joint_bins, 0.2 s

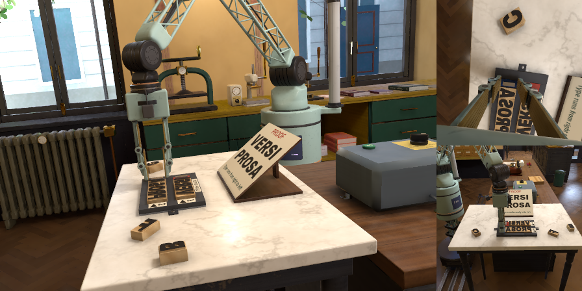R joints 22 48 87 0 45 -48, 847 -329 51, 0 0 -100, -44 90 0, 49. Torso joints 196. Base. Camera 1795 174 356, -93 -29 -23, -28 96 -8

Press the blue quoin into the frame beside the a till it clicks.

129 122 126 128 135 127 129 128 128 128 128
